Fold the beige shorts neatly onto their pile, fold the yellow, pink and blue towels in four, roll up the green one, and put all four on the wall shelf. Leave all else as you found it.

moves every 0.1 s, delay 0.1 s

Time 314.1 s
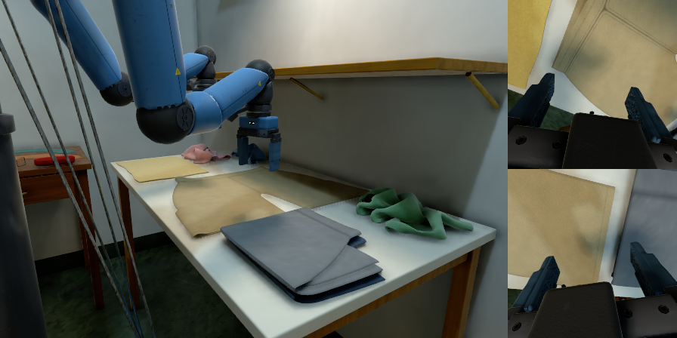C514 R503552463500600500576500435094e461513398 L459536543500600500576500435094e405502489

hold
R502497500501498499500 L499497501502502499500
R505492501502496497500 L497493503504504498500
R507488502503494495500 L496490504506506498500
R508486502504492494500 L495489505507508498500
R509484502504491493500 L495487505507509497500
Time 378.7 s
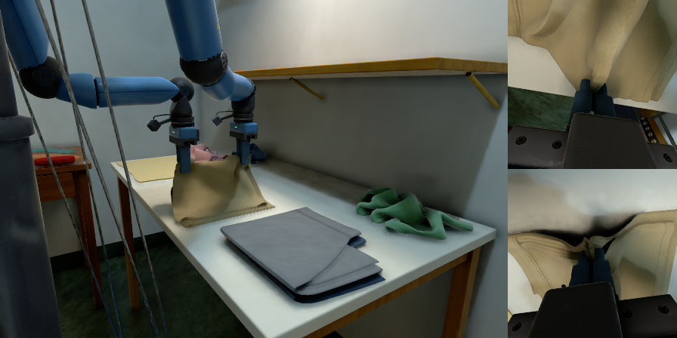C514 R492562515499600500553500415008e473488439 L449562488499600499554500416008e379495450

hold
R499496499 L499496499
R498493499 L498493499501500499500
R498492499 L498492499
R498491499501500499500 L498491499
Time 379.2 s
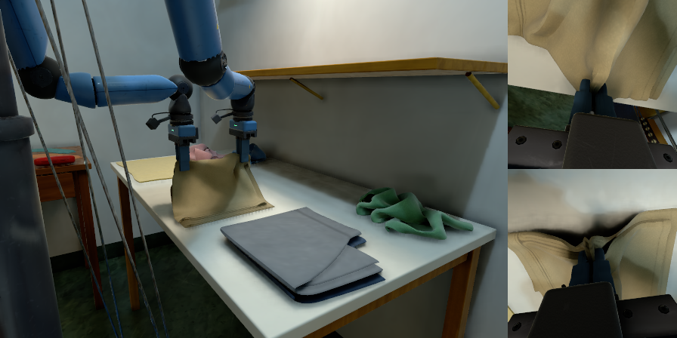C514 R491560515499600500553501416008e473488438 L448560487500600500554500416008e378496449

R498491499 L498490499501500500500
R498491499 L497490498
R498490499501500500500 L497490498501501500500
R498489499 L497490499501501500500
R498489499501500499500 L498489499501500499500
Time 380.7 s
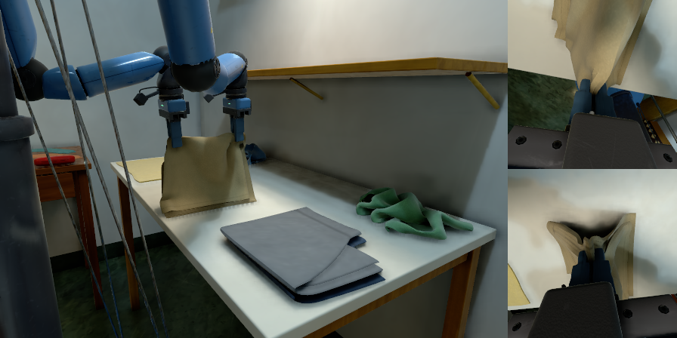C514 R488543513503600507553504415008e470491431 L444542486503600508553505415008e372497445

R499486498503503499500 L497486501503503499500
R499486498503504499500 L496486502504503499500
R498486497504504499500 L496486502504504499500
R499486497504503499500 L496486502504504499500
R499486496504503499500 L495486503504503499500
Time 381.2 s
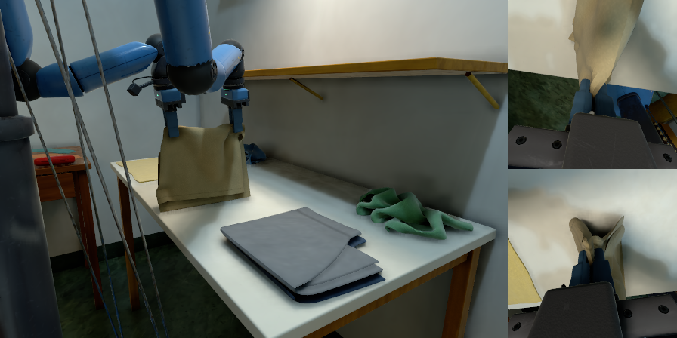C514 R487534512506599514547510412007e468493427 L442534487506599514547510412008e370497444

R500487497504503499500 L496487504504503499500
R500489497504504500500 L497488504504504499500
R501490497504505500500 L497490504504505500500
R502491498504506500500 L497491505503506501500
R502491498503508501500 L497492506503508502500
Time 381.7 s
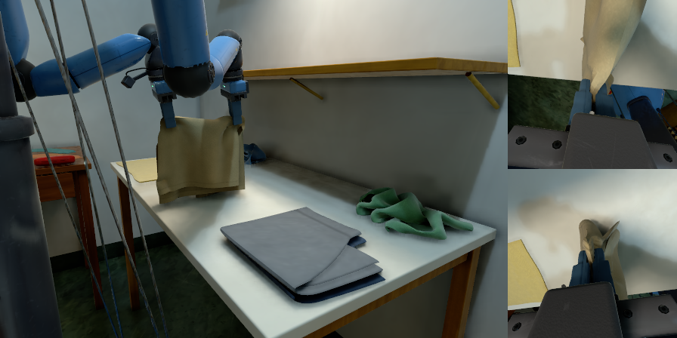C514 R487528510508597521540516410007e468494423 L440528489509597521540516410008e368497443

R501491498503510502500 L498491508504509502500
R501492497504510503500 L498491509504510502500
R502493497504510503500 L499492510503510503500
R502493497503510502500 L499493511503510503500
R502492497503510502500 L500493512504510502500
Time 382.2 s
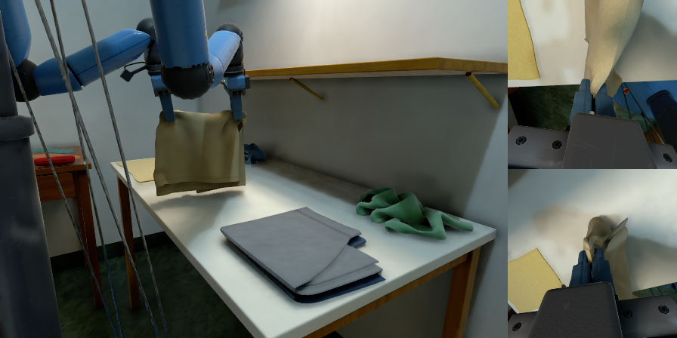C514 R488524509508596525523523405007e468495420 L439524494508596525522523405008e369497444

R502493497503509502500 L500493513504509502500
R502494497503509502500 L500493513503509503500
R501495497503509503500 L500494513503509503500
R502495497504509503500 L501495514503508502500
R502494497503509502500 L502495514503508502500
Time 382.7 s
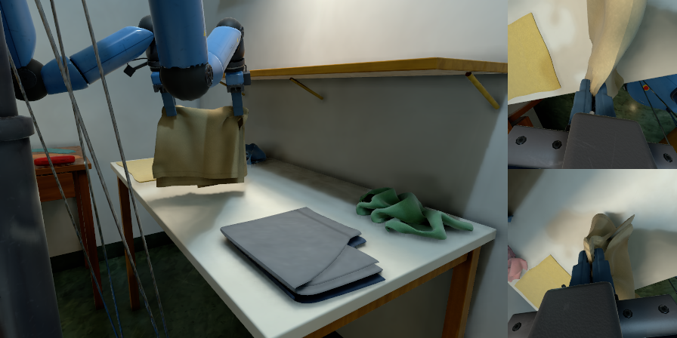C514 R489521507509595529505529404007e467495418 L440521501509595530505529404008e371497446

R502495497503508502500 L502495514503508502500
R502496497503507502500 L501496514503507502500
R502497497502508502500 L501496514503507502500
R502497497502508501500 L501496513503507502500
R502497497503507501500 L501497513502507501500
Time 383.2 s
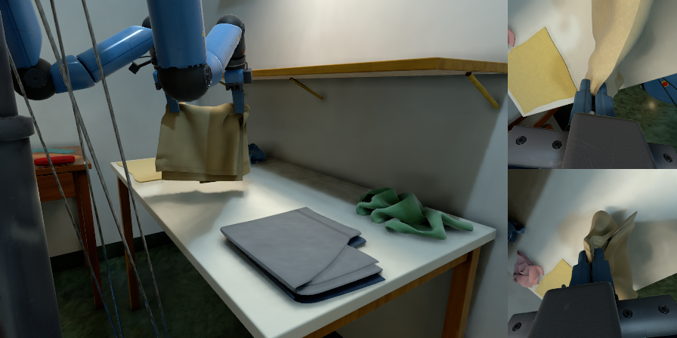C514 R490519506510594532489533406007e467496415 L441519509510594533490534407008e374496448

R502497497503506502500 L501498513502506501500
R502497497502506502500 L502498512502506502500
R501498498502505501500 L502498511502505502500
R501499498502505501500 L501498510502505501500
L501498506
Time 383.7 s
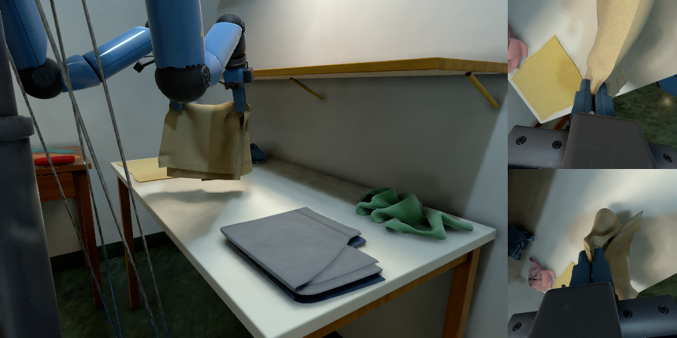C514 R491518504511593535479537410007e467496413 L442518516511593535479537409008e377496451

L500499502
hold
hold
hold
hold
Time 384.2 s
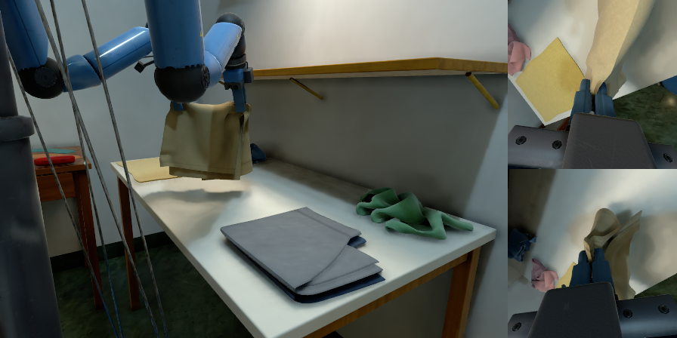C514 R491518504512593536477538410007e466496412 L442518517512593535477537410008e377496451

hold
L499499499
hold
hold
hold
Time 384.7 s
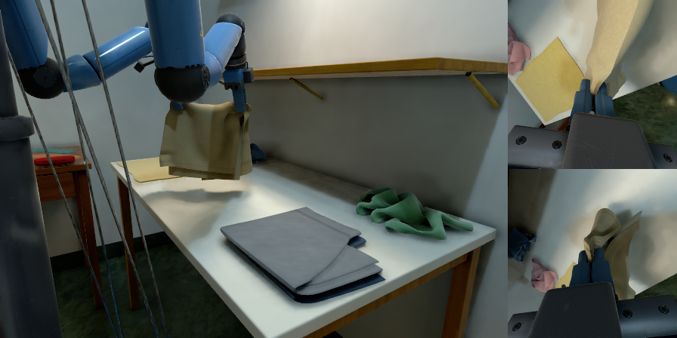C514 R491518504512593536477537410007e466496412 L442518517512593535477537410008e377496451

L500499500
hold
hold
hold
hold
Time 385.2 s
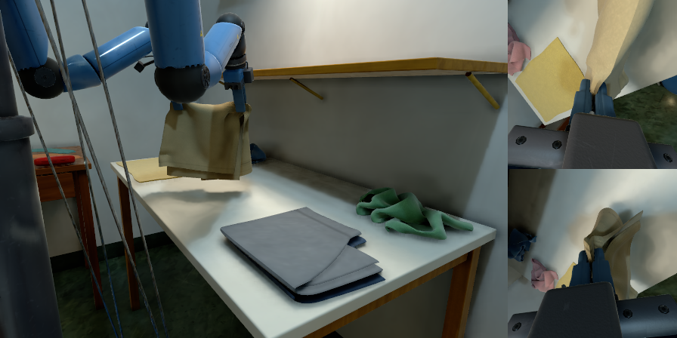C514 R491518504512593536477537410007e466496412 L442518517512593535477537410008e377496451

hold
hold
hold
hold
hold
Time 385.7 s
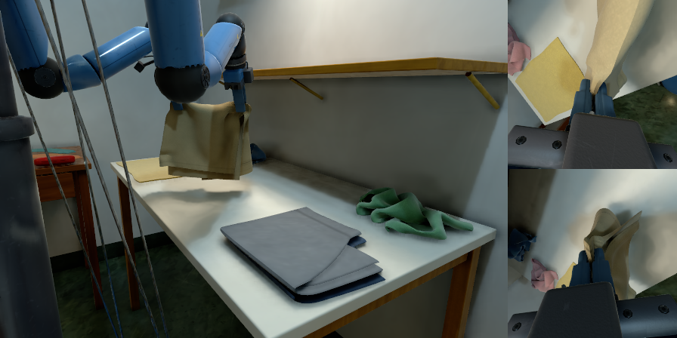C514 R491518504512593536477537410007e466496412 L442518517512593535477537410008e377496451

hold
hold
hold
hold
hold
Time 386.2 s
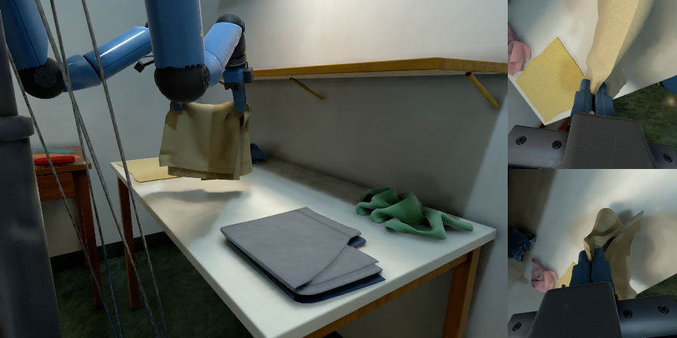C514 R491518504512593536477537410007e466496412 L442518517512593535477537410008e377496451

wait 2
B499499495
B496498485
B492496473
B488495462
B485493451
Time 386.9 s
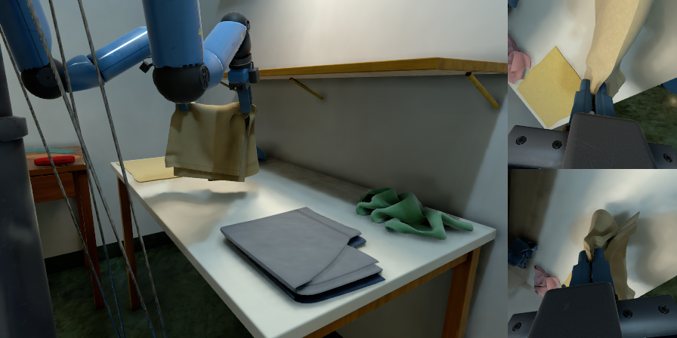C514 R497518497514593535472537412007e467496408 L448518513514593534472537411008e379496451

B483492442
B481491436
B479491430
B478491426
B478490423
